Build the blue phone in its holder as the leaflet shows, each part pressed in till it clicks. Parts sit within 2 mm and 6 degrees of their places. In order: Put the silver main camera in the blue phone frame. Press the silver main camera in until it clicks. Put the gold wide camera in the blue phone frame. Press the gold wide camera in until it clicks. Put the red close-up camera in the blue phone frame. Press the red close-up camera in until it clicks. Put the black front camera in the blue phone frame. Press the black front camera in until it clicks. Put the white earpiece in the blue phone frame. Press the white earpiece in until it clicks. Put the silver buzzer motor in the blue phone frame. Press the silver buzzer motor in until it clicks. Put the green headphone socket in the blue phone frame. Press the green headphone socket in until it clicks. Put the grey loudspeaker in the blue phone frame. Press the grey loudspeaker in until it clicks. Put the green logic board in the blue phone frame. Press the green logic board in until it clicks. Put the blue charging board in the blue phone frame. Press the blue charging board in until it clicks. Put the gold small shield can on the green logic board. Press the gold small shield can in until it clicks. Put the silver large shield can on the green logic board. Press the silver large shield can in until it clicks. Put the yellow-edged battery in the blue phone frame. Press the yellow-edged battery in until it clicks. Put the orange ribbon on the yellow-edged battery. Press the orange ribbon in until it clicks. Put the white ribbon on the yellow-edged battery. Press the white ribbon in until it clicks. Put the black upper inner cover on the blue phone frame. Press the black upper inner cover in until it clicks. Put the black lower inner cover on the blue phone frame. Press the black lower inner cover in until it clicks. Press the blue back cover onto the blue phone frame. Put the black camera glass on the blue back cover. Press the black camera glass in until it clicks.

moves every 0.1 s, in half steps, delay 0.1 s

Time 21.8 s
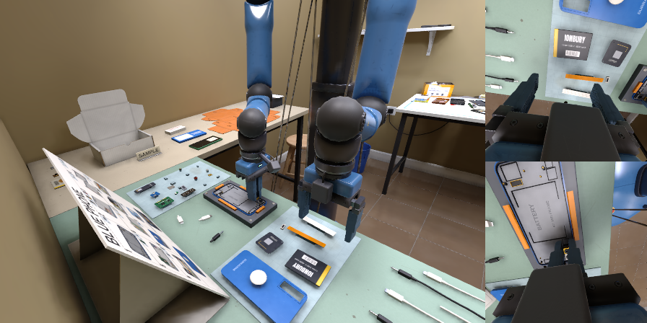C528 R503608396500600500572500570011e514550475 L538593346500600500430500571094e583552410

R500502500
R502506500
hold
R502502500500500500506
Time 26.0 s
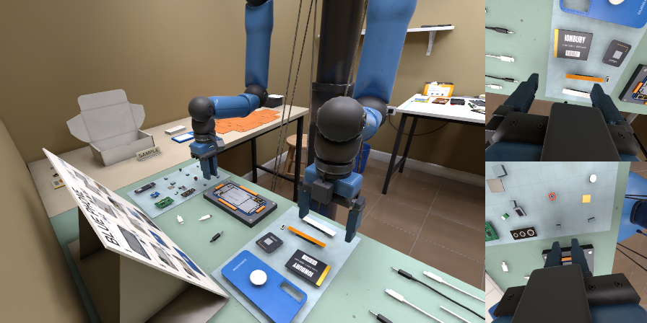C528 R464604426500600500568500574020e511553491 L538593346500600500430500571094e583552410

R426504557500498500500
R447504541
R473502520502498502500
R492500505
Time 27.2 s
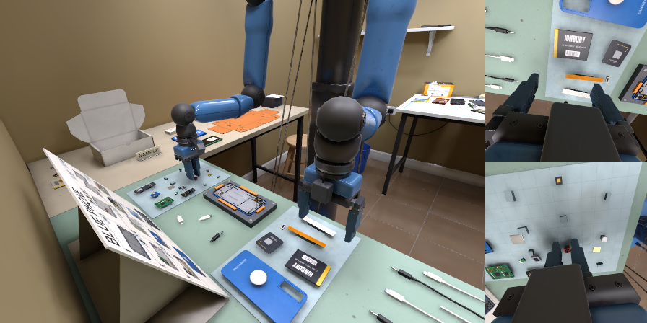C528 R449612438500600500566500575020e508553492 L538593346500600500430500571094e583552410

R502500500
R502500500500500500488
R500500500
hold
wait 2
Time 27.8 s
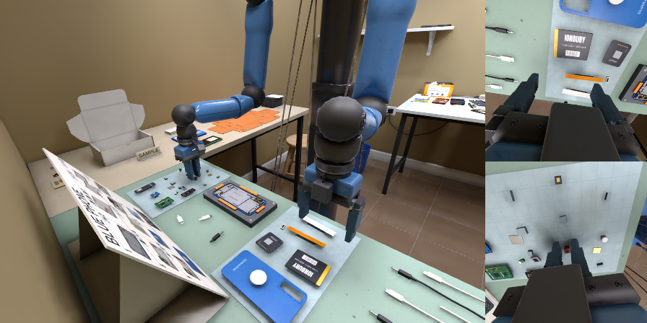C528 R449612438500600500566500576009e508553492 L538593346500600500430500571094e583552410

R500498500500500500497
hold
R500490500
R500482500
R500476500
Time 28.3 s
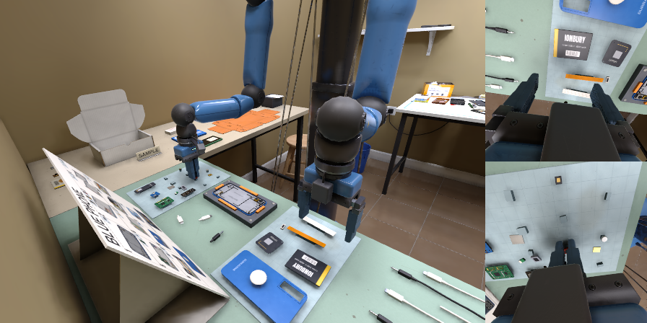C528 R449611438500600500566500575009e508553492 L538593346500600500430500571094e583552410

R500476500
R502484500
hold
hold
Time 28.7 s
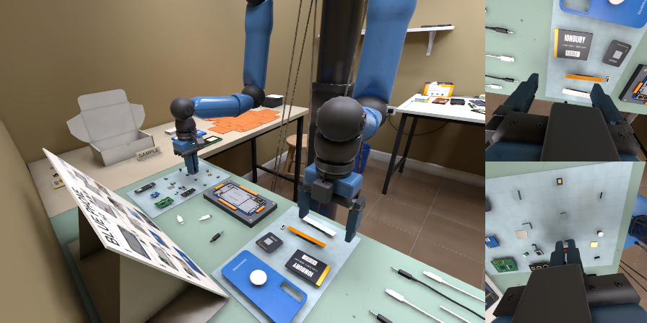C528 R449606438500600500566500575009e508553492 L538593346500600500430500571094e583552410

hold
R523498483500502500500
R548494463
R572490444500502500500
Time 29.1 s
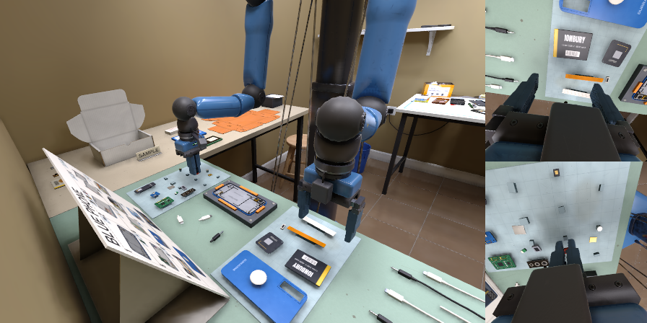C528 R453606435500600500566500575009e509553492 L538593346500600500430500571094e583552410

R589490431500504500500
R597492426500506500500
R599494424
R599500424498504498500
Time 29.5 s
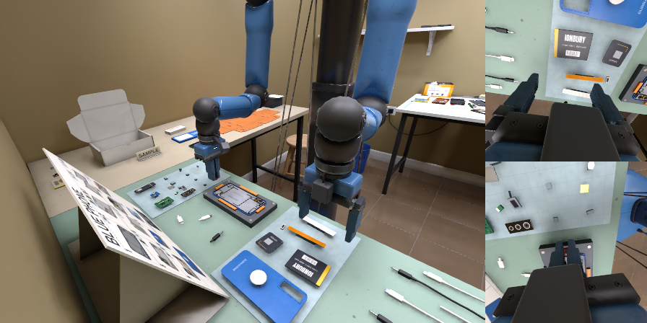C528 R473604420499600501568500573009e511553490 L538593346500600500430500571094e583552410

R599504426498506498500
R593506428
R584508435500504500500
R557514456
